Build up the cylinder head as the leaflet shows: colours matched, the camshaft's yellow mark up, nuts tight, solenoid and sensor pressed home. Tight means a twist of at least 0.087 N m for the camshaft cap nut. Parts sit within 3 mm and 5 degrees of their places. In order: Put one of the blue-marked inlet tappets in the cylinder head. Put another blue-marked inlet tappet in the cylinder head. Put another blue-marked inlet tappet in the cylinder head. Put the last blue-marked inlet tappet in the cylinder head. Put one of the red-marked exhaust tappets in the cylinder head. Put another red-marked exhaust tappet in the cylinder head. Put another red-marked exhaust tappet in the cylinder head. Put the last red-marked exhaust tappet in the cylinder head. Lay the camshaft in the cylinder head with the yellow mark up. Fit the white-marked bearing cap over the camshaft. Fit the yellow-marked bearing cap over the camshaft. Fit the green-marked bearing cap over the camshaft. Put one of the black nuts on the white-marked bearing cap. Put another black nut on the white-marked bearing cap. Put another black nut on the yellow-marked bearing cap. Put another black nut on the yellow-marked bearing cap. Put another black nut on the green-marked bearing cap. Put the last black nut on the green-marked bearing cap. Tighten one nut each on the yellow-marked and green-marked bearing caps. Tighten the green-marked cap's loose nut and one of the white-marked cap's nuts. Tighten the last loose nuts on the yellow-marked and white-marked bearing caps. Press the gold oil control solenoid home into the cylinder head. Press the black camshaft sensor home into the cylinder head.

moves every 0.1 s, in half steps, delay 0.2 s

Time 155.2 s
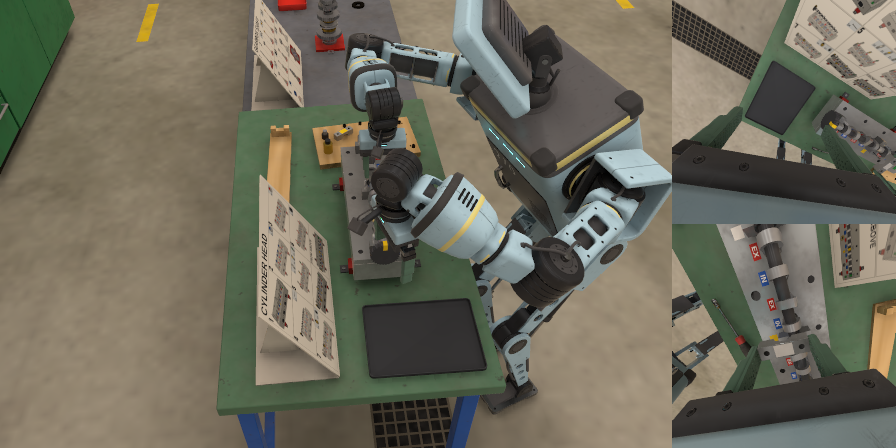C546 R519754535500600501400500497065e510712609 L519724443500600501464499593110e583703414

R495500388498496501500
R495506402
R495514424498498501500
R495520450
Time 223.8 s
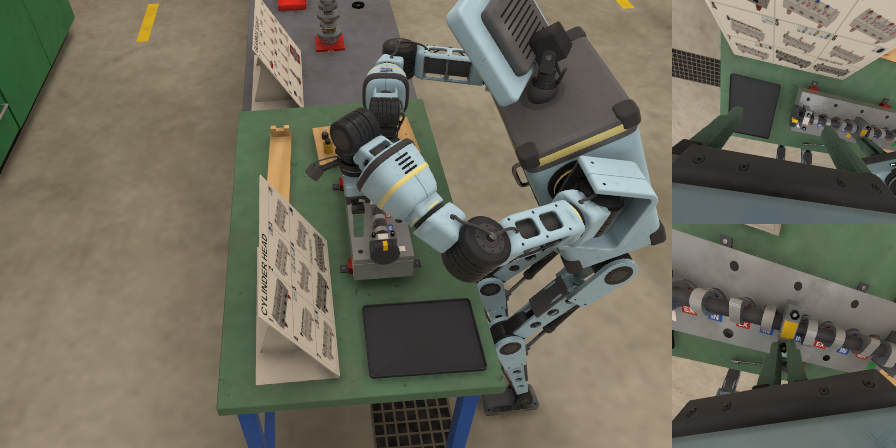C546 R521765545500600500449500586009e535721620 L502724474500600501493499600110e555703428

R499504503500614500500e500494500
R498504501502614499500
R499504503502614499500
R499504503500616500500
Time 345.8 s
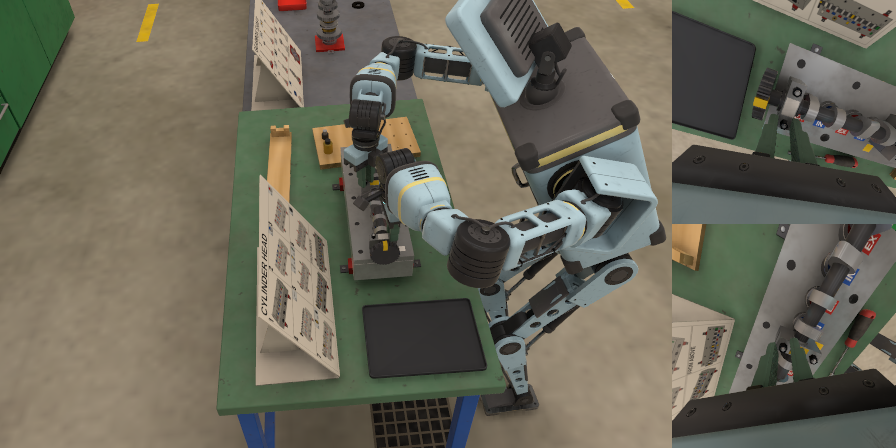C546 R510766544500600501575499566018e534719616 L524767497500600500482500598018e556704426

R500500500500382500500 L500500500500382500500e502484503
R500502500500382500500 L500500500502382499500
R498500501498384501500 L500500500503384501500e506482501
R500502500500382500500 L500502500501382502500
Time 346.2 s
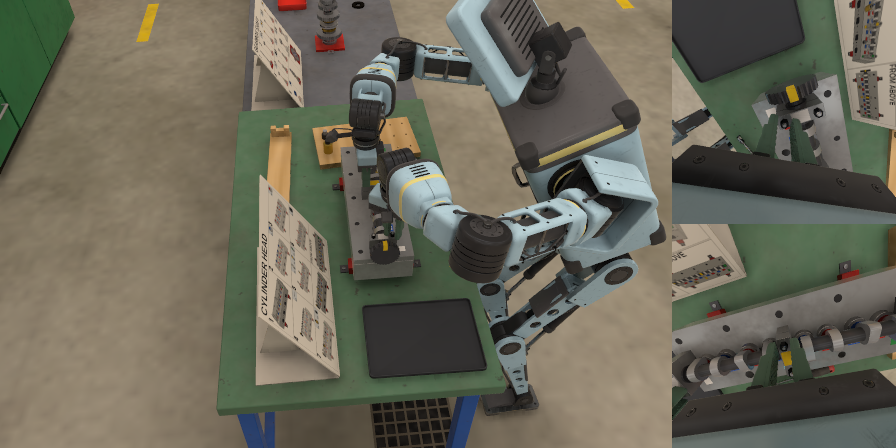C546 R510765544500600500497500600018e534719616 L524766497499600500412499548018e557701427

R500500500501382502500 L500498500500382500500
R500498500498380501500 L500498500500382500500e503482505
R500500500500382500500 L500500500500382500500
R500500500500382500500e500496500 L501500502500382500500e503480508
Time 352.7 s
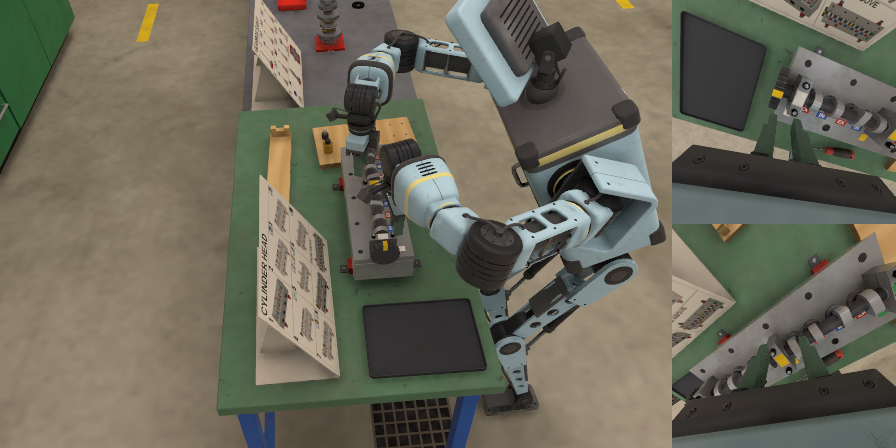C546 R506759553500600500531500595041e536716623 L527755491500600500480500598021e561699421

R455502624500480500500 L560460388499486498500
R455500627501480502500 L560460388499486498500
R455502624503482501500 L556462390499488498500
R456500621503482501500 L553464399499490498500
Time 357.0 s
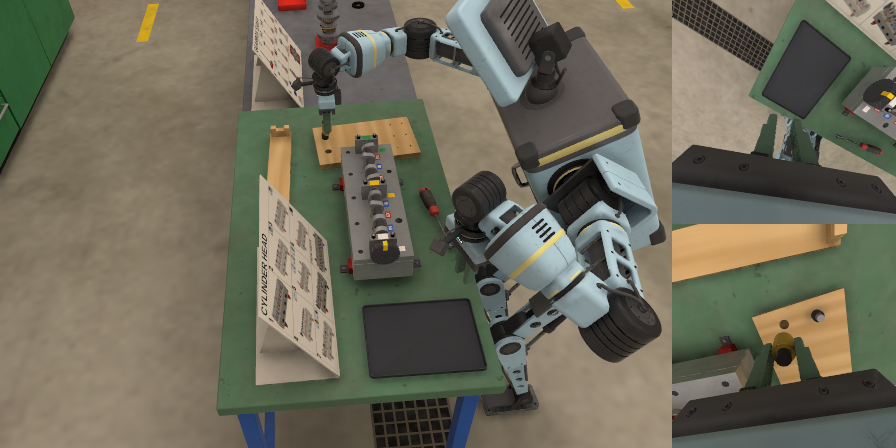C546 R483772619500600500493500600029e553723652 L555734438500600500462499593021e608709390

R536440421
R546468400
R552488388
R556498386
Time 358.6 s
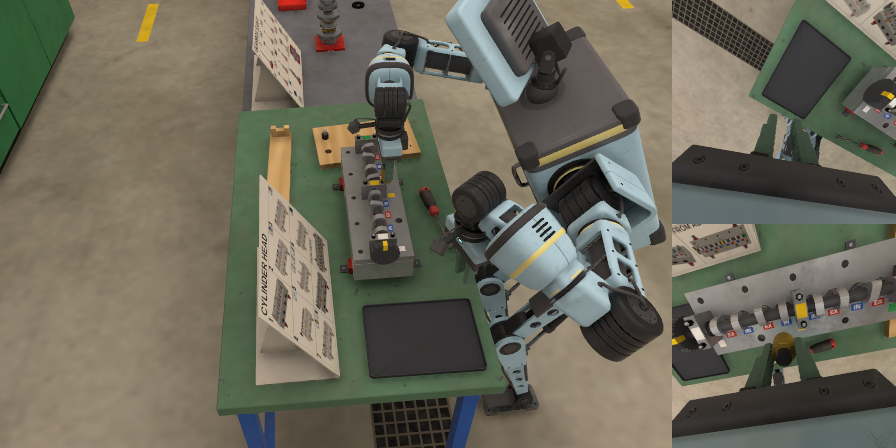C546 R525752533500600501493499600029e534710608 L555734438500600500462500593021e609708390

R512564478
R504556495
R500540500
R500524500
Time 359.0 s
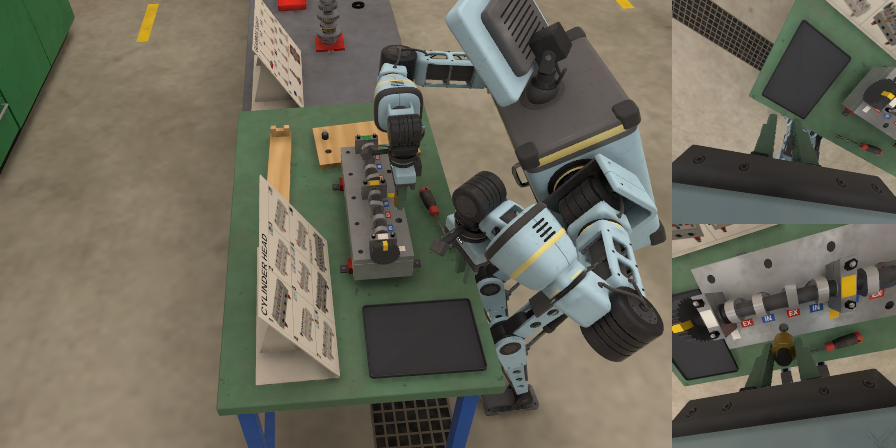C546 R531762521500600501493499600029e532715598 L555734438500600500462499593021e609708390

R500512500
R500504500
hold
hold
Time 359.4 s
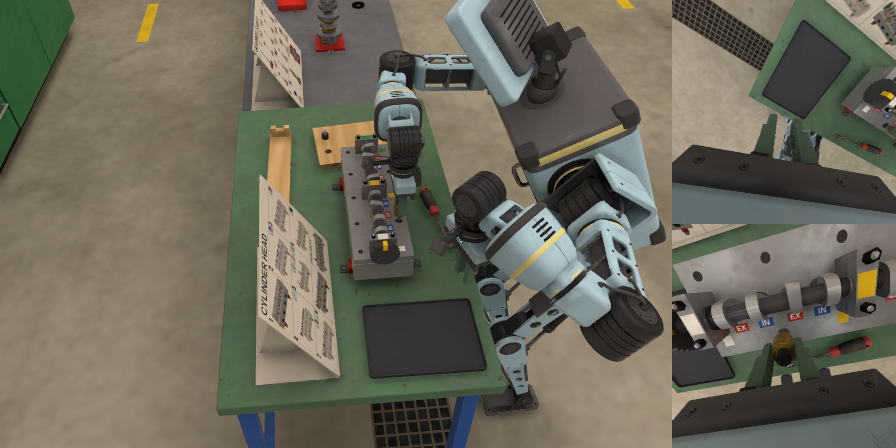C546 R531768521500600500493500600029e532718598 L555734438500600500462499593021e609708390

hold
R500500500
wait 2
R498504501
R498510501500502500500
R498512501
R500510500
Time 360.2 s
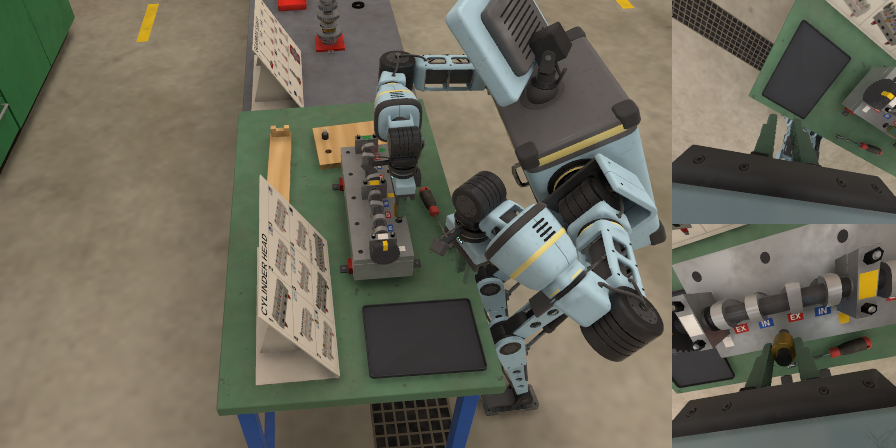C546 R531769521500600500493500600029e532719598 L555734438500600500462499593021e609708390

R500508500
R500508500
R500512500
R500514500
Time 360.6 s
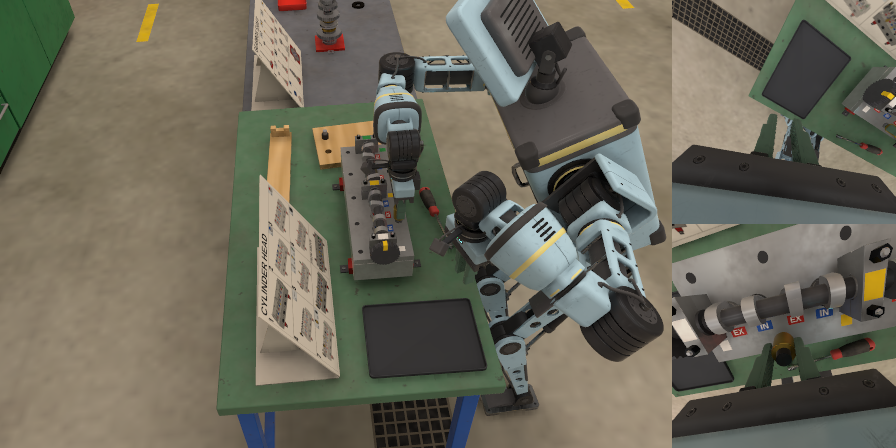C546 R530772521500600500494500600029e532720598 L555734438500600500462499593021e609708390

R500516500
R500516500
R501516502
R501518502
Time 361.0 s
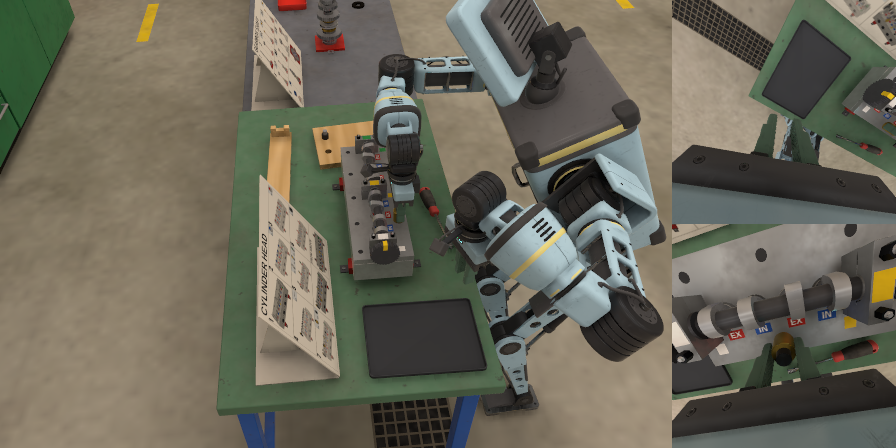C546 R530774521500600500494500600029e532722598 L555734438500600500462499593021e609708390

R501522502
R501524502
hold
hold
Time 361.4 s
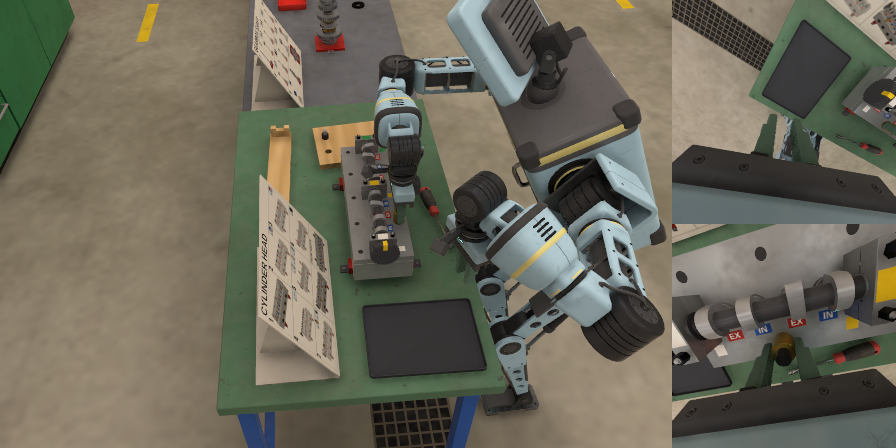C546 R530775521499600500494500600029e532722598 L555734438500600500462499593021e609708390

hold
R501516502
R501506502
R501500502e500492500
R501496502
R500494500
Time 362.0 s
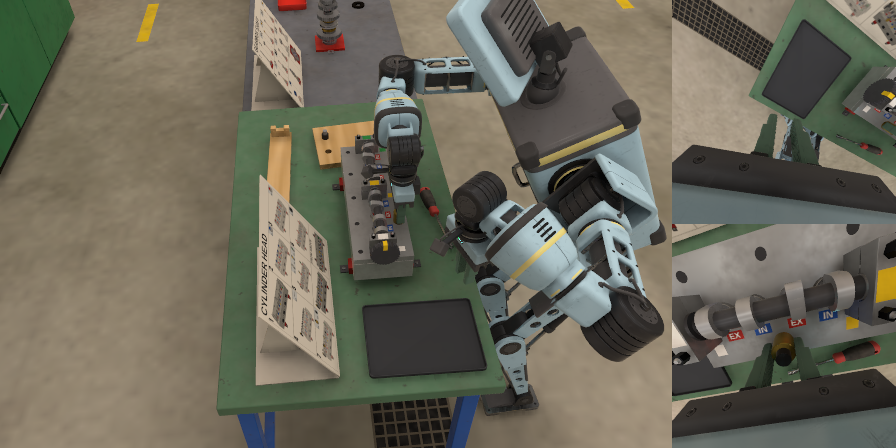C546 R530775521499600500494500600029e532722598 L555734438500600500462499593021e609708390

hold
hold
R501494502502500499510
R501494502502500499507
R500496500
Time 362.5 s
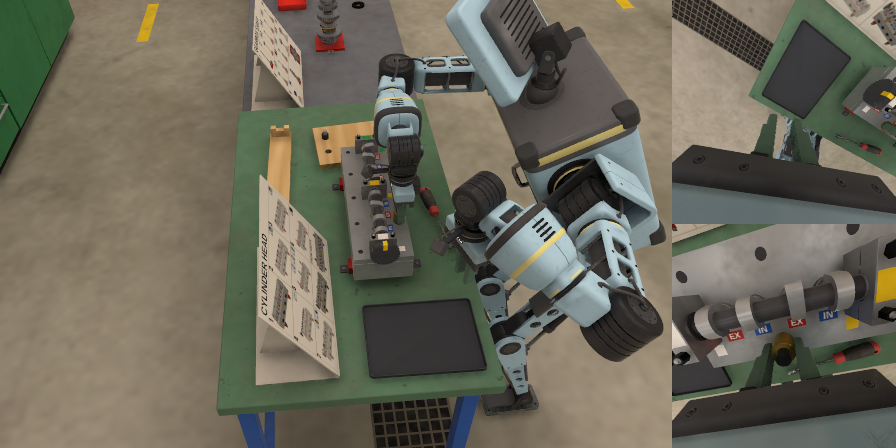C546 R530775521499600500494500600029e532721598 L555734438500600501462499593021e609708390

R500502500
R500492500
R500474500
R498452504
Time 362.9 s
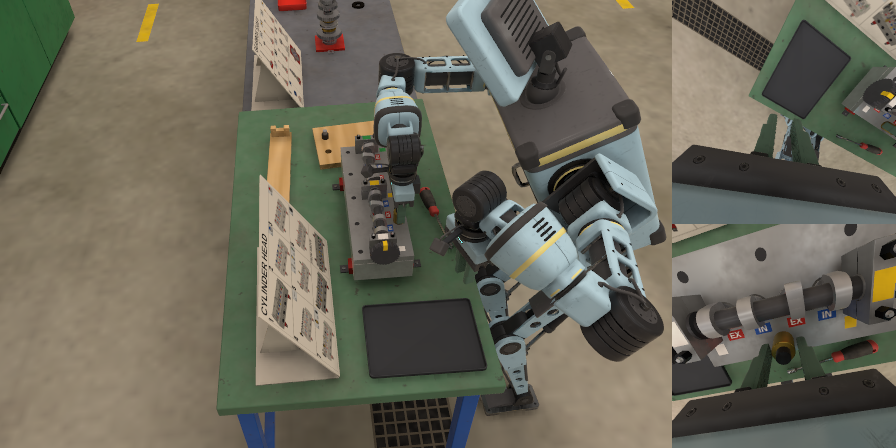C546 R530774521500600501494499600036e532721598 L555734438500600500462499593021e609708390

R497434509
R486436529
R474452558
R462472588
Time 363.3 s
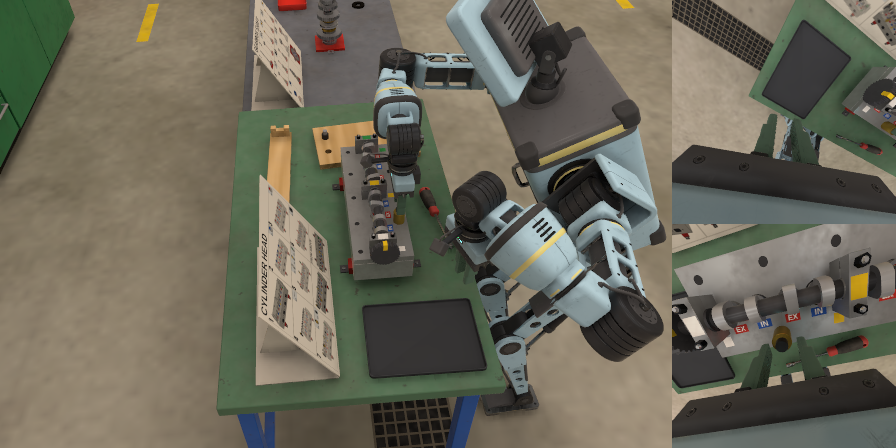C546 R530765522500600501494499600036e532716599 L555734438500600500462499593021e609708390

R454488608
R450498615
R449502618
R448502619
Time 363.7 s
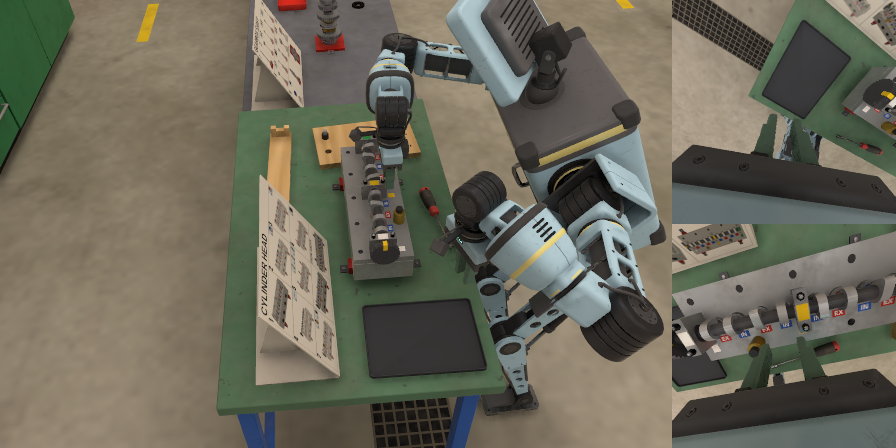C546 R523758539500600501494499600036e534713614 L555734438500600501462499593021e609708390

R448500617
R448500617e540502577
R449502618e541498569
R449500618
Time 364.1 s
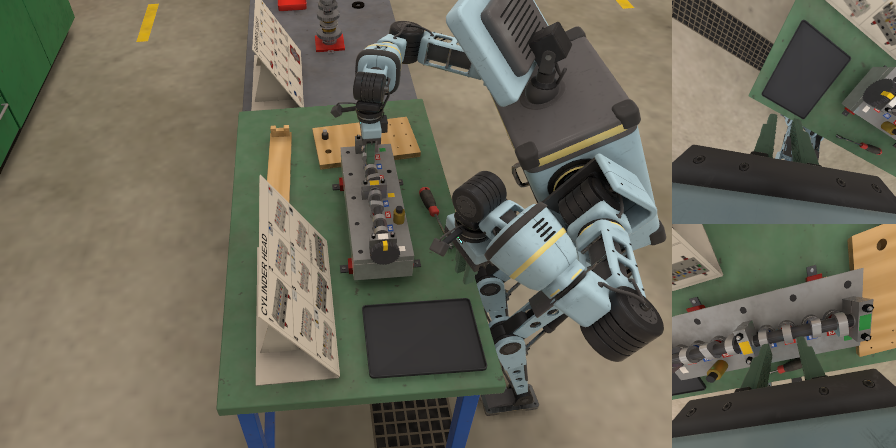C546 R513758561500600501494499600036e541716634 L555734438500600501462499593021e609708390

R451500617501500502500
R449504621
R449504618
R450510615
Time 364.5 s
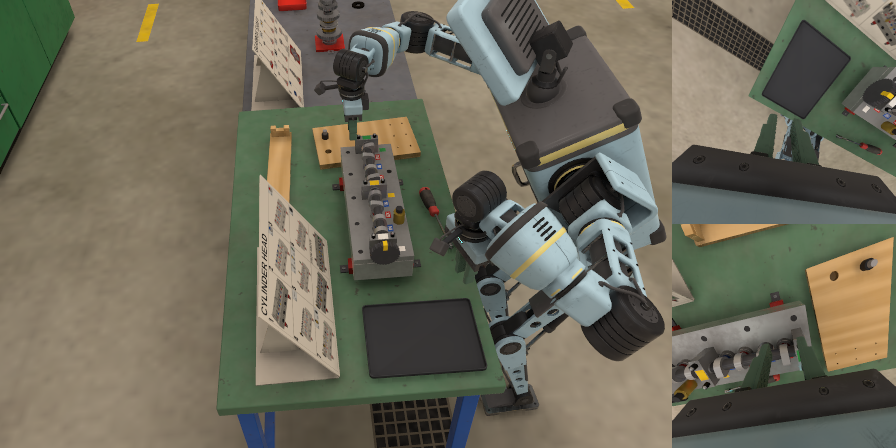C546 R501758590500600500494500600036e550716648 L555734438500600500462499593021e609708390

R449520618
R452538612
R456556604503500501500
R464572587
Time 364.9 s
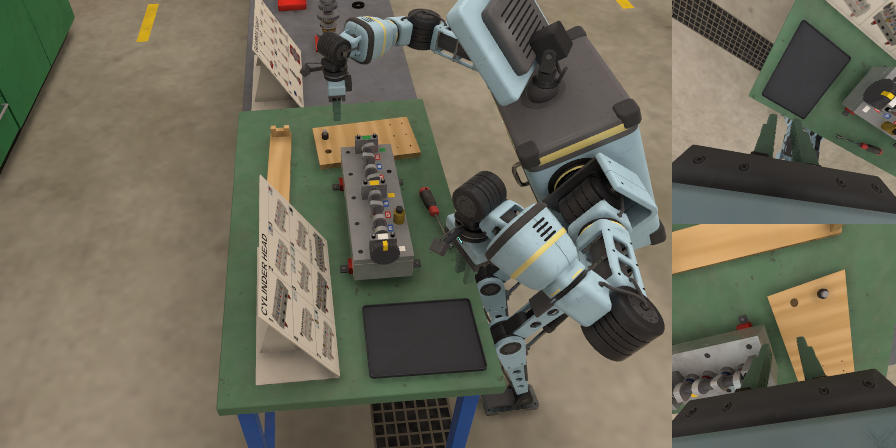C546 R490760615500600500494500600036e555718654 L555734438500600501462499593021e609708390

R473584564
R482584541
R488576522
R494560509e502516499
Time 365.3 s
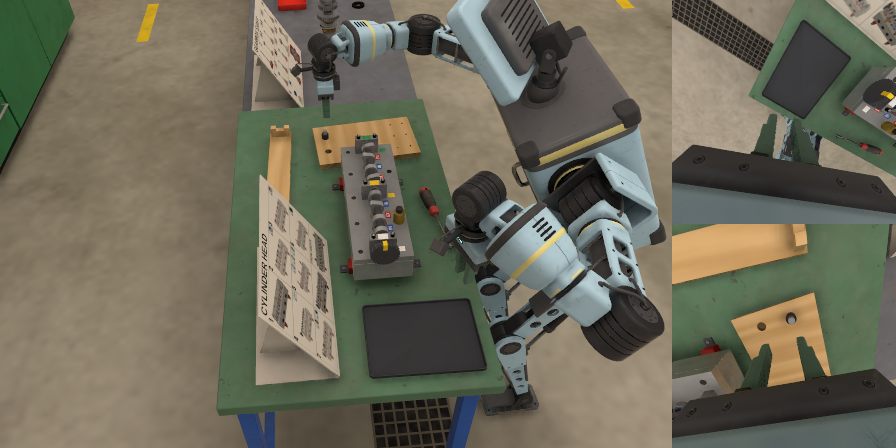C546 R482775634501600500494500600036e556724655 L555734438500600500462499593021e609708390

R498540501
R500522500
R500510500
hold
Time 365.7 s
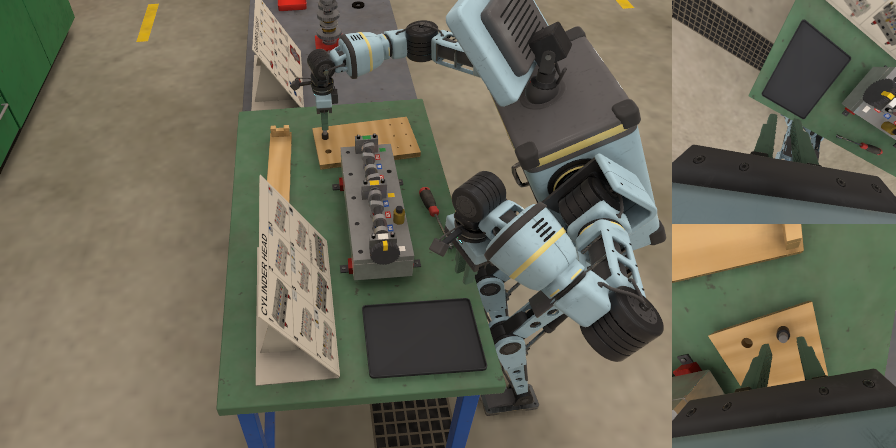C546 R481787637500600500494500600036e555728654 L555734438500600500462499593021e609708390

R500502500
hold
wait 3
R499516498
R499532498
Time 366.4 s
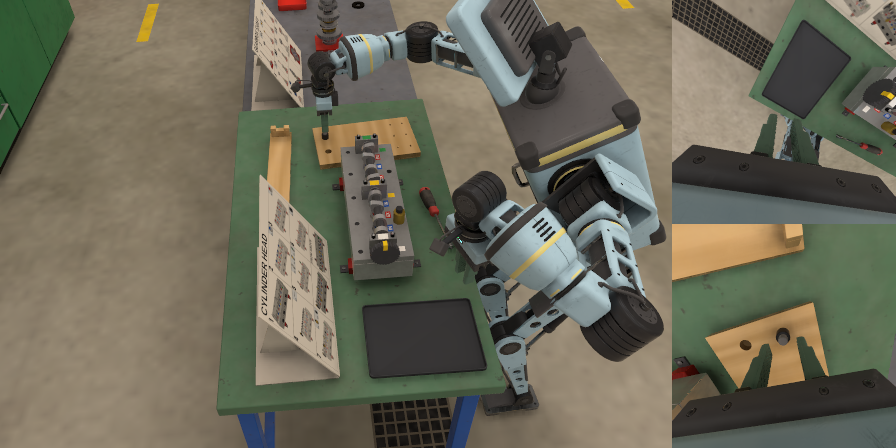C546 R481789637500600501494499600036e555728654 L555734438500600500462499593021e609708390

R499540498
R497534499
R500526500
R500516500
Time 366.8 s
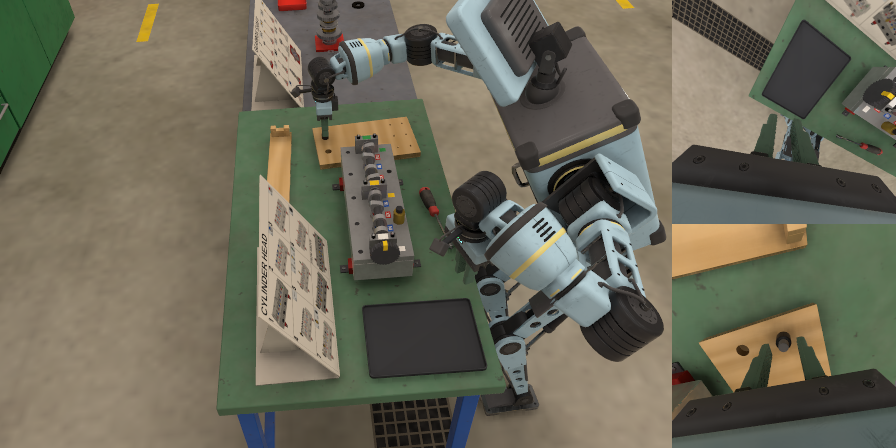C546 R480794637500600501494499600036e555731653 L555734438500600500462499593021e609708390

hold
hold
hold
R500500500500500500464
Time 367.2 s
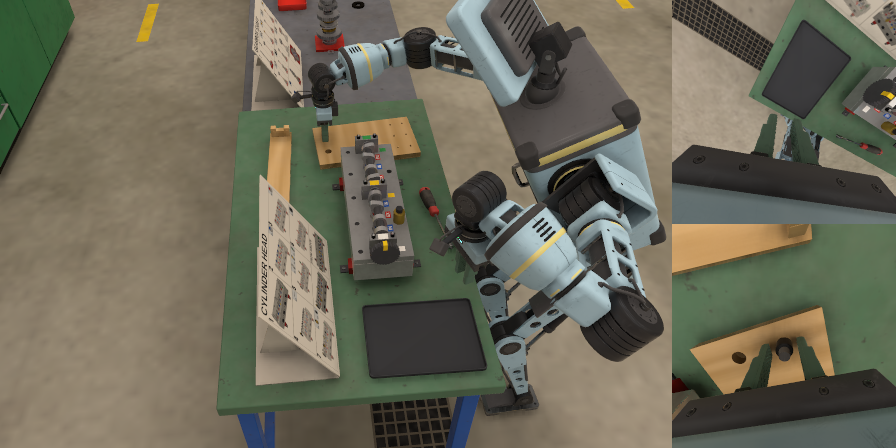C546 R480798636500600501494499600036e554732653 L555734438500600500462499593021e609708390

hold
hold
hold
hold
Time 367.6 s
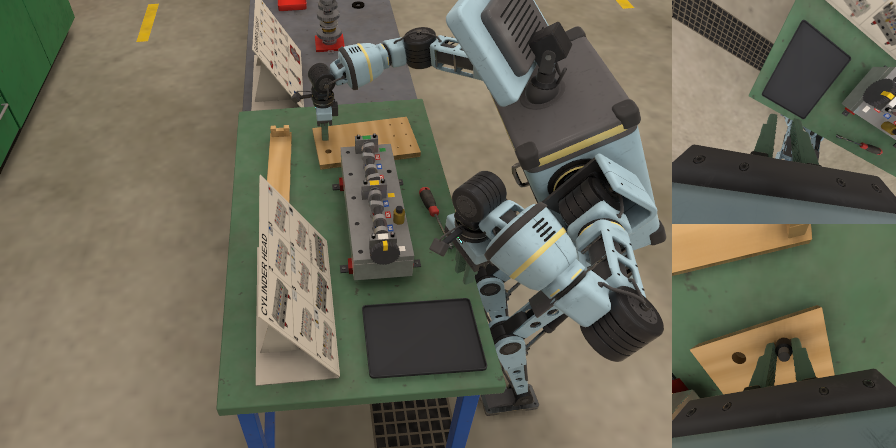C546 R480798636500600501494499600021e554732653 L555734438500600500462499593021e609708390

hold
R500490500
R500470500
R500440500
R501410497
R507388488
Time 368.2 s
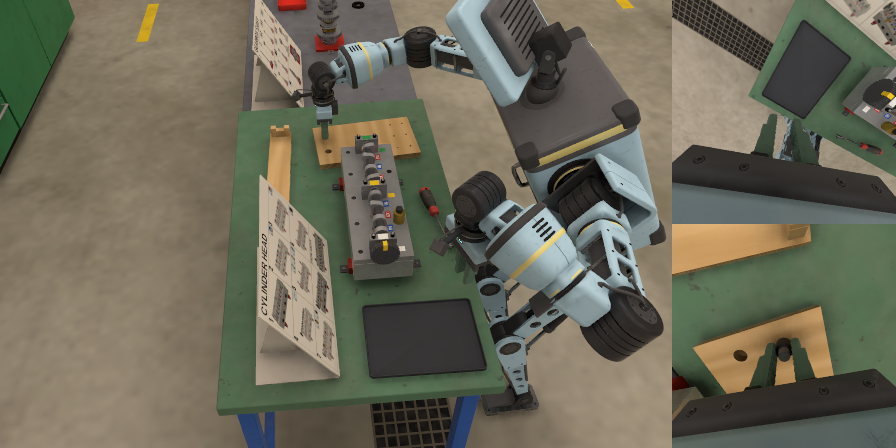C546 R480796636500600501494499600021e555731653 L555734438500600500462499593021e609708390

R517376474
R530384456
R545398434e507458507
R558422413e509464506
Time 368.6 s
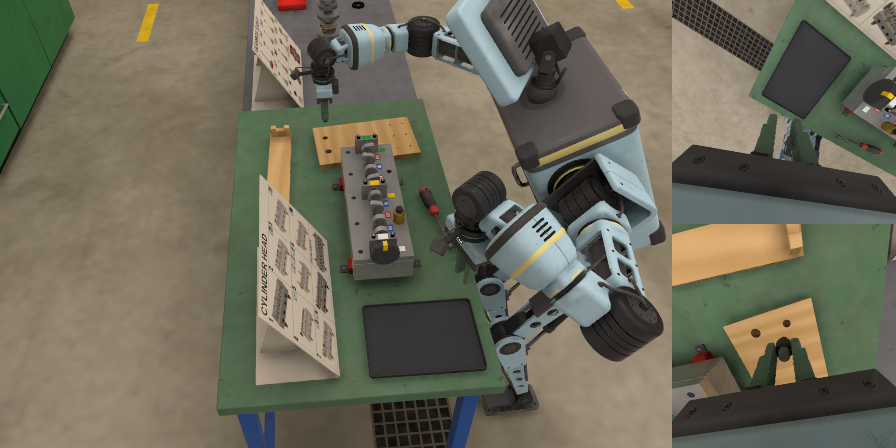C546 R481777635500600501494499600021e556723655 L555734438500600500462499593021e609708390

R567444399499500498500
R575464392
R577484388
R579494387
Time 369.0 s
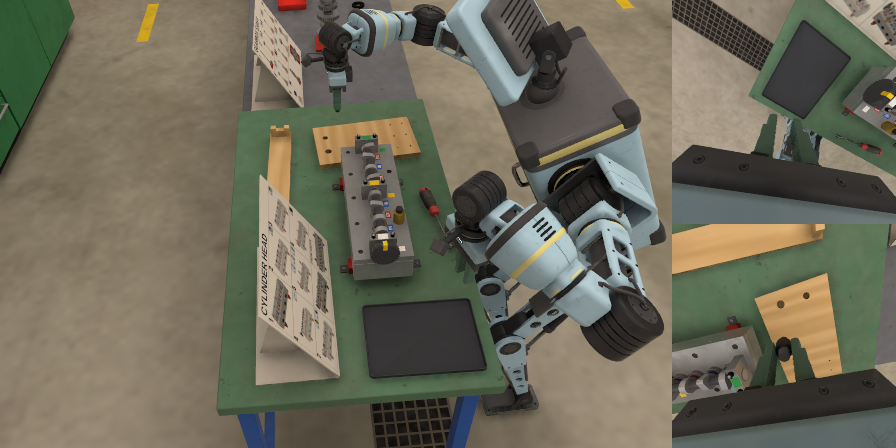C546 R494756617499600501494499600021e558716657 L555734438500600500462499593021e609708390

R579500384
R577502386496500498500e472490468
R577502388
R570512403
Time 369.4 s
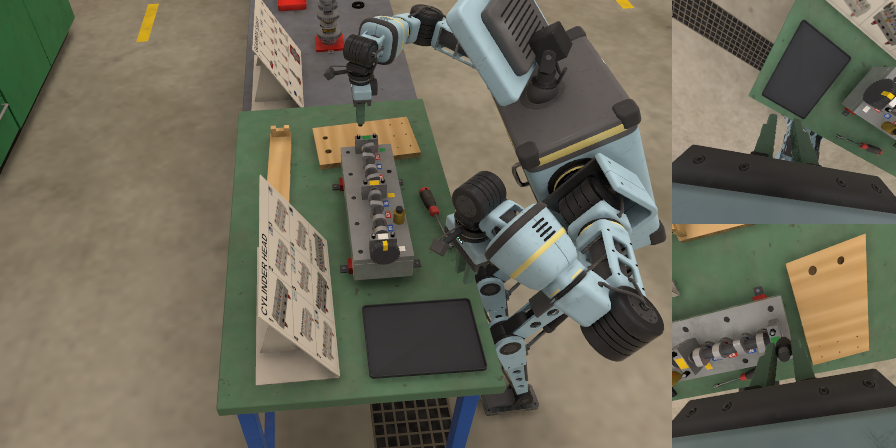C546 R510753594499600502494498600021e555715654 L555734438500600500462499593021e609708390

R556532422
R538554446
R520566472
R508562490
